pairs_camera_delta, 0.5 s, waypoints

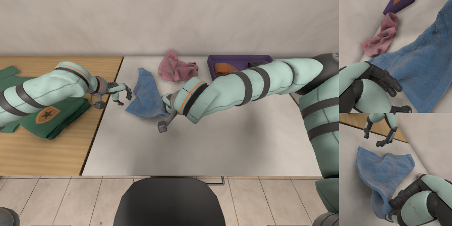R -1 -2 416, 0 52 85, -43 -77 47, 0, tips 11 35 104, 18 39 105, 4 40 105. L -190 -53 485, 0 53 85, -58 69 -43, 26, tips 13 -20 104, 18 -58 105, 3 -60 105. Base. Head 0 45. Camera 1264, 0 -53 -85

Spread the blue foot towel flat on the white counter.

R: position x=+0 y=+0 z=+0 rotation rx=+0.0 ry=-0.1 rz=+0.0 thumb thumb_x=+9 thumb_y=+38 thumb_z=-26 index index_x=-5 index_y=-26 index_z=-17 middle middle_x=+1 middle_y=-14 middle_z=-9 | L: position x=+12 y=+20 z=+25 rotation rx=+0.2 ry=+1.9 rz=+3.2 grip=+4 thumb thumb_x=+0 thumb_y=+3 thumb_z=+1 index index_x=+0 index_y=-3 index_z=+1 middle middle_x=+0 middle_y=-1 middle_z=+1 | base forward=+0 left=+0 turn_left=+0.0 | head pan=-0.1 tilt=+0.0
